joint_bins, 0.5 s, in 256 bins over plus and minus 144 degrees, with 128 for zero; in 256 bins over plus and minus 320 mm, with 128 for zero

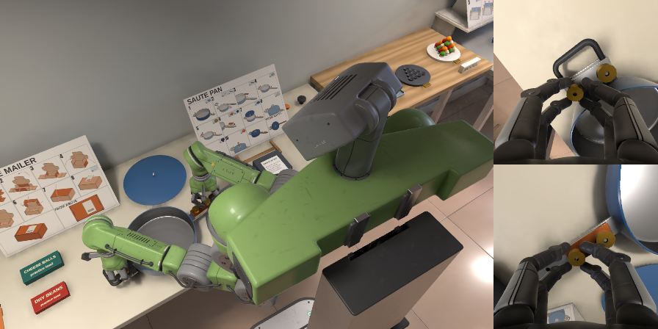R joints -37 39 5 56 136 125 104, 523 141 887, 0 0 -100, 34 94 0, 14, tips 18 -15 146, 18 14 146, -18 14 147, -18 -14 146. L joints 42 -12 72 38 138 121 -106, 408 491 885, 0 0 -100, 92 -39 0, 13, tips 19 15 146, 18 -14 146, -18 -13 146, -18 14 146. Torso joints 760. Base. Camera -262 354 2041, 57 -28 -77, -48 -88 -3

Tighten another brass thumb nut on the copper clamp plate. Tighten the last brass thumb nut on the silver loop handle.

128 126 132 125 129 127 72 29 128 129 128 128 127 128 128 127 128 128 129 128 128 130 120 137 125 133 181 29 128 128 128 128 128 128 128 128 128 128 127 128 128 128 128 128
